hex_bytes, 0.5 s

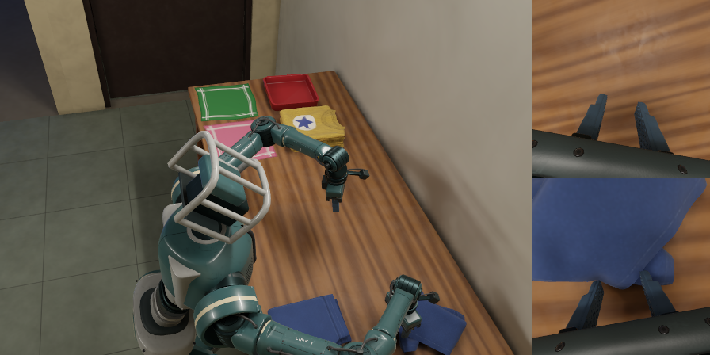R 457 1348 745, 14 99 3, 38 -2 -93, 50. L 291 1221 1108, 17 98 5, -25 9 -96, 38. Base. Camera 1384, 3 71 70, 100 -5 0

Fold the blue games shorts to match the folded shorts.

829810805802800807BEA800800800800800800A6D800800800
